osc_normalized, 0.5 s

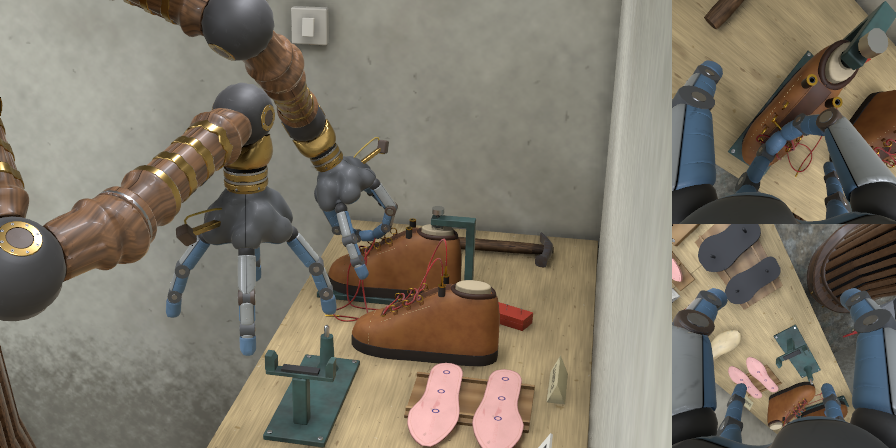R 467 -260 1074, 0 0 -100, 0 100 0, 195, tips 0 -110 179, 109 0 179, 0 109 179, -109 0 179. L 683 317 918, 49 1 -87, 82 -34 45, 0, tips 0 8 163, 115 0 178, 1 -8 163, -115 0 178. Base. Camera 549 -1652 1790, 3 92 -39, 100 -3 -1

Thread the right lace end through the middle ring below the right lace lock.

[0.000, 0.000, 0.000, 0.000, 0.000, 0.000, -1.00, 0.000, 0.000, 0.000, 0.000, 0.000, 0.000, 0.000, 0.000, 0.000, 0.000, 0.000, 0.000, 0.054, 0.089, -0.021, 0.222, -0.086, 0.307, 1.00, 0.000, -0.028, -0.021, 0.006, 0.000, -0.006, 0.000, 0.043, -0.032, 0.000, 0.000, 0.000, 0.000, 0.000, 0.000]
